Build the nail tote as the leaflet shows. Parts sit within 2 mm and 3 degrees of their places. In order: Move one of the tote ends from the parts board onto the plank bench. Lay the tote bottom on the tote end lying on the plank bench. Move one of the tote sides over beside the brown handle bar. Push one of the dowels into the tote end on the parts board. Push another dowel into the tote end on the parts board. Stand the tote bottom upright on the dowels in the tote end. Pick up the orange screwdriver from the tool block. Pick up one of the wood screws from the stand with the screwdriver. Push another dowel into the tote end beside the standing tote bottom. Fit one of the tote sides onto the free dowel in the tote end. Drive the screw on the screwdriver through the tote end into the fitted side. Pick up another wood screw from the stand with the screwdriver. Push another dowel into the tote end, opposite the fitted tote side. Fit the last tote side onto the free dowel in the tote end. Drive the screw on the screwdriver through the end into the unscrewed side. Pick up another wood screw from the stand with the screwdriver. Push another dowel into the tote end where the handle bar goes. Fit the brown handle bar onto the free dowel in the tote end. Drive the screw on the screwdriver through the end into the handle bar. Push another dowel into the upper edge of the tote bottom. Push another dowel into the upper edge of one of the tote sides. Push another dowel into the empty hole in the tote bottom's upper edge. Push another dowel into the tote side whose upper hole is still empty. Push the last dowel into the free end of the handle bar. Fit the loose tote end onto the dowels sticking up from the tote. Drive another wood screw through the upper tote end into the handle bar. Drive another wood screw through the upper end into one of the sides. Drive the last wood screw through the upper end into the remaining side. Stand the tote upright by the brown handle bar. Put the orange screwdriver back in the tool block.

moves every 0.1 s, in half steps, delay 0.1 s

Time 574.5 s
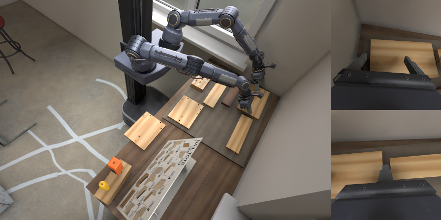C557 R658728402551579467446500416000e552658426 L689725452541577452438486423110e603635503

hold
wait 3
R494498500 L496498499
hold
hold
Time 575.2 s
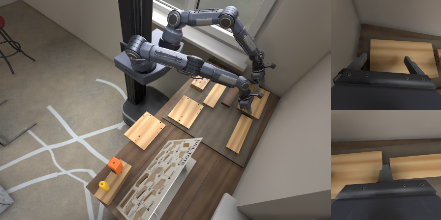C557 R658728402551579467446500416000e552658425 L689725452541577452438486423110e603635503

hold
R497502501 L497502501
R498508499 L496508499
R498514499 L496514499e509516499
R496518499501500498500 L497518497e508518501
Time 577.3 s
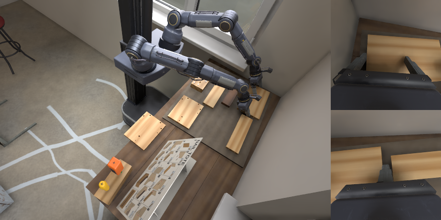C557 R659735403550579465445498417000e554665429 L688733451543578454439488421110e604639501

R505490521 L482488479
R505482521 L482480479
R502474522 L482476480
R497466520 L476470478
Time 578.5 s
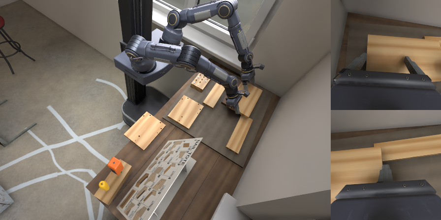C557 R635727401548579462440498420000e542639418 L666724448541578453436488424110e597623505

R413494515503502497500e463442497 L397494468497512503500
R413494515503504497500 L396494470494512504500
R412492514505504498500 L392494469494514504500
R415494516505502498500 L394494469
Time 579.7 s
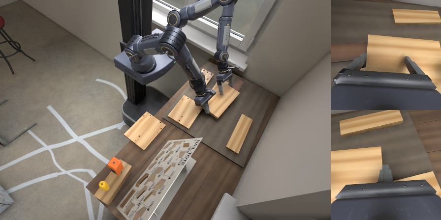C557 R589726398544579457432497426000e520615412 L626723441536578449429488431110e598615518

hold
hold
B499498498
B495491491
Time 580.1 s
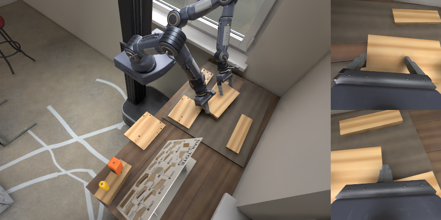C557 R589726398544579457432497427000e520615412 L625723441536578449429488431110e598615518

L478494483 B489481480
B482470468
B475460458
B470452451
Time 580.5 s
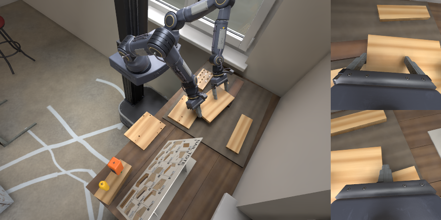C557 R572726388541579454427497431000e507615408 L611723428533578447424488436110e591615509

B466446444
B465445441
B464444439
B464444439
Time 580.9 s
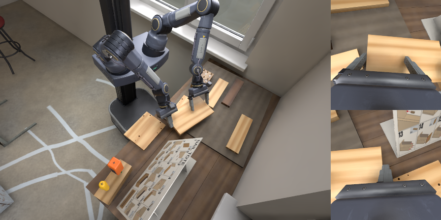C557 R526726369533579448417497444000e468615399 L571723402524578442415488449110e566615487

B467448444
B471453450
B476461458
B481469467
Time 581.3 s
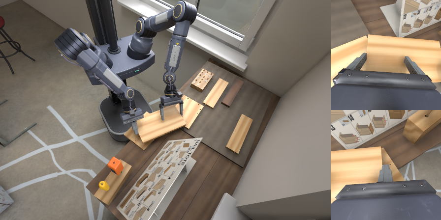C557 R480726357525579443410498457000e426615396 L530723383515578439408488463110e536615467

B488480479
B495490490
hold
hold
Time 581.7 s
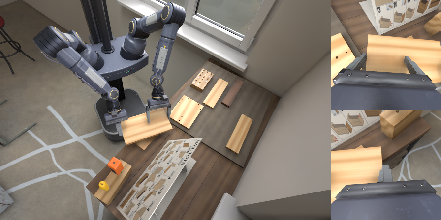C557 R464726355521579442407498462000e408615397 L515723378511578438406488468110e523615460

hold
hold
hold
hold
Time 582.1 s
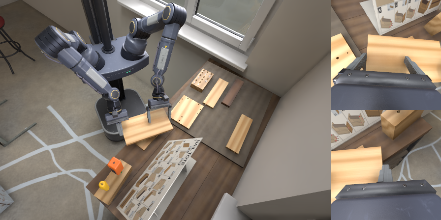C557 R465726355521579442407497462000e408615397 L515723378511578438406488468110e523615460

hold
R519500511 L474500495
R519506511505494493500 L475504493499506504500
R520514510 L475512493
R520520510 L473516492
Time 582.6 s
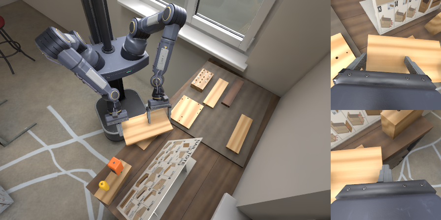C557 R464727355522579443408498462000e408616396 L515724378512578439406489468110e523616459

R519520511 L474520495498506506500
R519518513 L474518495
R519512511 L474514495
R521510512 L476510495498506506500
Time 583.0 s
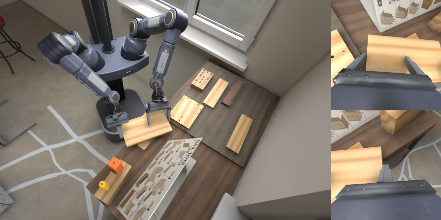C557 R464732354522579443408498462000e409619394 L515729378512578439406489467110e526620457

R521504512 L476506495
R519500513 L474502495
R519498513 L475498493
R517498513 L478498496
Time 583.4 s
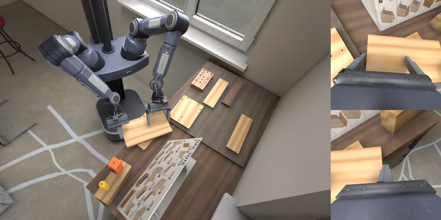C557 R464734354522579443408498462000e410621393 L515731378512578439406489467110e527622457

R510496508 L485496499
R500496504 L495494502
R493488502 L502486505
R488476498 L510476508
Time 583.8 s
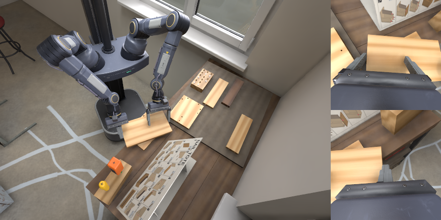C557 R464734354524579444408500461000e409621393 L515731378510578439406488469110e528622457

R487458495 L511458506e477462515
R492444499 L505444504
R496434500 L501434503
R499438502 L500440504
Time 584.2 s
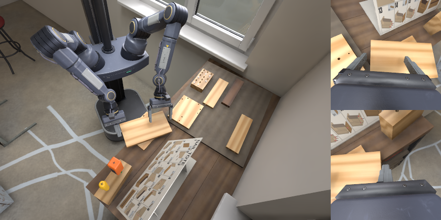C557 R462726353525579444408501460000e405615396 L517723379509578438406487470110e525615461

R499462502 L501462503
R499484502 L500484500
hold
hold
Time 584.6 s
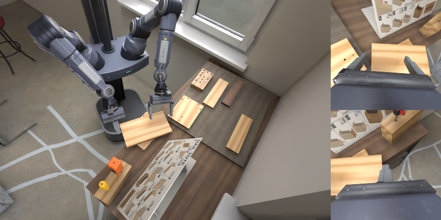C557 R462718354525579445408501460000e404608402 L517715379508578438406486470110e517607464

hold
hold
R499500502
L500500504
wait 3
